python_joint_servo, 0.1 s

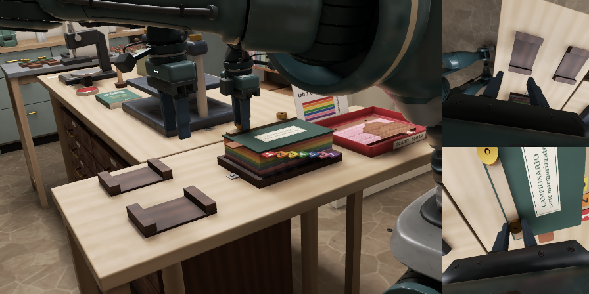R joints 80 17 -89 77 -100 86 164, 518 -56 103, 1 -1 -100, -97 24 -2, 25. L joints 106 53 -108 119 -84 81 -36, 393 208 185, 0 0 -100, 99 -16 0, 50. Torso joints 452. Base. Camera -252 615 423, 74 -58 -35, -64 -77 -8
right.servo_j([1.396, 0.305, -1.551, 1.346, -1.744, 1.503, 2.860])
right.gripper.move(0.025)
left.servo_j([1.853, 0.930, -1.882, 2.076, -1.459, 1.418, -0.621])
left.gripper.move(0.050)
torso.move(0.452)
base.move(0.000, 0.000, 0.000)

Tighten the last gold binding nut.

right.servo_j([1.394, 0.309, -1.549, 1.354, -1.749, 1.498, 2.889])
right.gripper.move(0.016)
